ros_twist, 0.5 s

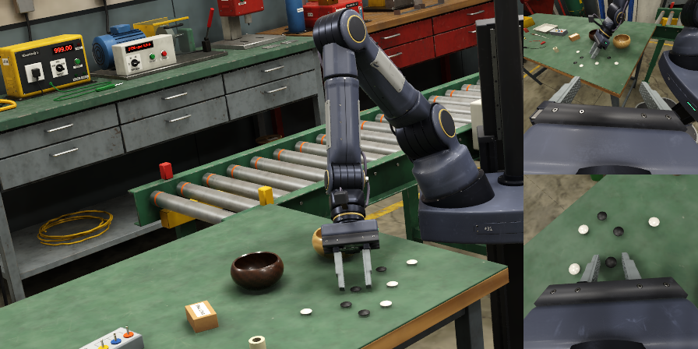R 500 -342 17, 69 8 -72, 12 -99 0, 40. L 461 39 185, -17 -90 -40, -96 25 -16, 110. Camera 2051 -112 714, -93 -23 -28, -20 97 -14

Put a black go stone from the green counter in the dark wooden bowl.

right_twist: {linear: {x: -0.001, y: 0.000, z: 0.000}, angular: {x: 0.00, y: 0.00, z: 0.00}}
right_gripper: {position: 0.015}
left_twist: {linear: {x: 0.000, y: 0.000, z: 0.000}, angular: {x: 0.00, y: 0.00, z: 0.00}}
left_gripper: {position: 0.110}
